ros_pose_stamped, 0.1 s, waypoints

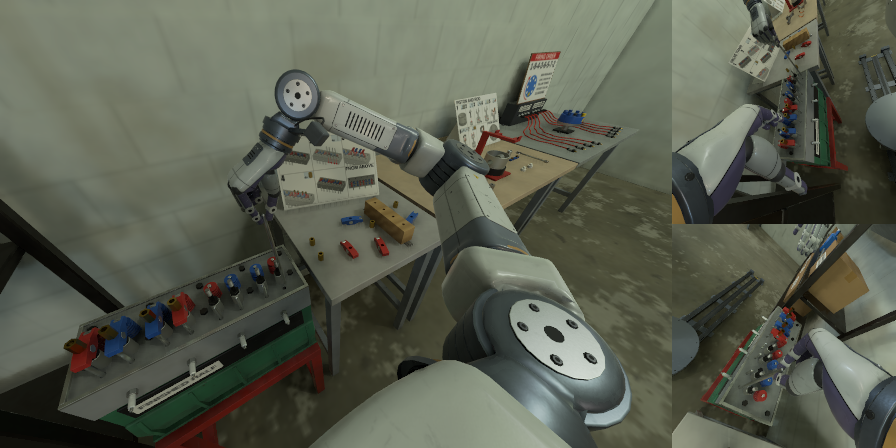R 474 -165 276, 0 0 -100, 14 99 0, 0, tips 15 36 124, 16 54 126, 6 45 64, -10 42 58, -21 41 52. L 410 285 320, 1 0 -100, -34 94 0, 96, tips 15 12 123, 21 -106 124, 4 -106 125, -13 -107 122, -28 -104 102. Base. Head -40 40. Camera 116 -55 550, 59 -49 -65, -64 -77 0
right_pose: {position: {x: 0.4737, y: -0.1653, z: 0.2760}, orientation: {x: 0.072, y: 0.997, z: 0.000, w: 0.000}}
right_gripper: {position: 0.0000}
right_thumb: {thumb_x: 0.0149, thumb_y: 0.0360, thumb_z: 0.1245}
right_index: {index_x: 0.0162, index_y: 0.0541, index_z: 0.1262}
right_middle: {middle_x: 0.0062, middle_y: 0.0449, middle_z: 0.0640}
right_ring: {ring_x: -0.0103, ring_y: 0.0416, ring_z: 0.0577}
right_little: {little_x: -0.0214, little_y: 0.0411, little_z: 0.0523}
left_pose: {position: {x: 0.4097, y: 0.2845, z: 0.3200}, orientation: {x: -0.175, y: 0.985, z: -0.002, w: 0.003}}
left_gripper: {position: 0.0960}
left_thumb: {thumb_x: 0.0150, thumb_y: 0.0120, thumb_z: 0.1231}
left_index: {index_x: 0.0211, index_y: -0.1057, index_z: 0.1242}
left_middle: {middle_x: 0.0040, middle_y: -0.1062, middle_z: 0.1253}
left_ring: {ring_x: -0.0125, ring_y: -0.1069, ring_z: 0.1215}
left_little: {little_x: -0.0281, little_y: -0.1044, little_z: 0.1022}
base: {forward: 0.0000, left: 0.0000, turn_left: 0.000}
head: {pan: -0.695, tilt: 0.701}

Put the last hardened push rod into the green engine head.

right_pose: {position: {x: 0.4735, y: -0.1655, z: 0.2658}, orientation: {x: 0.073, y: 0.997, z: 0.001, w: 0.001}}
right_thumb: {thumb_x: 0.0159, thumb_y: 0.0444, thumb_z: 0.1216}
right_index: {index_x: 0.0172, index_y: 0.0462, index_z: 0.1228}
right_middle: {middle_x: 0.0062, middle_y: 0.0449, middle_z: 0.0639}
right_ring: {ring_x: -0.0106, ring_y: 0.0418, ring_z: 0.0574}
right_little: {little_x: -0.0209, little_y: 0.0410, little_z: 0.0522}
left_pose: {position: {x: 0.4099, y: 0.2841, z: 0.3201}, orientation: {x: -0.175, y: 0.985, z: -0.002, w: 0.003}}
base: {forward: 0.0000, left: 0.0002, turn_left: 0.000}
head: {pan: -0.692, tilt: 0.702}
